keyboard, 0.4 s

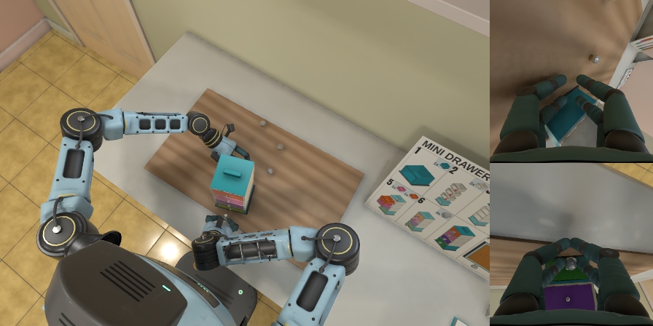R -75 976 172, 9 88 46, -96 -5 29, 0, tips 18 -8 130, 19 5 130, -19 15 131, -19 -17 131. L -13 973 364, 61 69 -38, 68 -71 -20, 12, tips 19 14 131, 19 -14 131, -19 -15 131, -19 14 131. Base. Camera 1855, 0 93 36, 100 0 0

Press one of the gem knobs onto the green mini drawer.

R> d7 f7 w1 q1 l1
